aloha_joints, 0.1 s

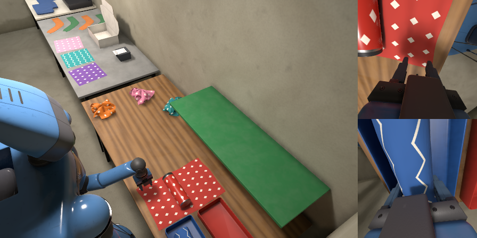R joints 28 4 108 1 -112 -117, 412 -388 41, 2 1 -100, 100 -2 2, 75. L joints -22 -7 123 -2 -111 -70, 377 108 56, 10 0 -99, -99 1 -10, 48. Torso joints 672. Base. Camera 135 -597 1348, 38 59 -72, 85 -52 2
[-0.377, -0.120, 2.146, -0.043, -1.931, -1.216, 0.51, 0.490, 0.074, 1.890, 0.020, -1.951, -2.038, 0.80, 0.672, 0.000, 0.000, 0.000]

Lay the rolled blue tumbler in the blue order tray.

[-0.378, -0.120, 2.147, -0.043, -1.932, -1.216, 0.51, 0.485, 0.068, 1.893, 0.010, -1.945, -2.037, 1.00, 0.672, 0.000, 0.000, 0.000]
